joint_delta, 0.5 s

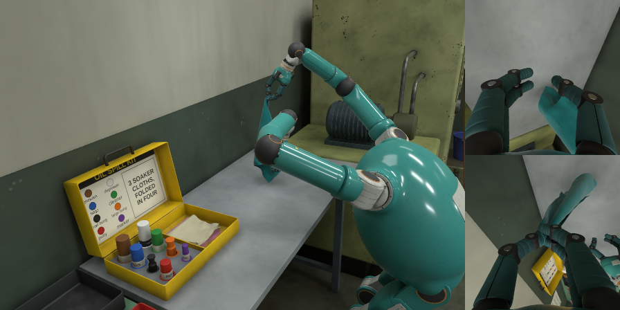R joints 152 57 -74 67 98 -99 -123, 597 -136 1273, 51 9 -86, -85 22 -48, 0, tips 0 -3 145, 12 1 146, -12 3 147. L joints 138 61 -81 113 97 -82 -98, 498 60 1034, 37 -9 -92, 93 1 38, 28, tips 0 23 145, 12 -23 146, -12 -22 146. Torso joints 383. Base. Camera -148 1312 1643, 52 -77 -37, -84 -53 -6

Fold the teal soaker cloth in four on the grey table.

R519496505505497480496501t500531477i500477485m500473484 L500500500500500500500499t500500500i500500500m500500500 B500500500
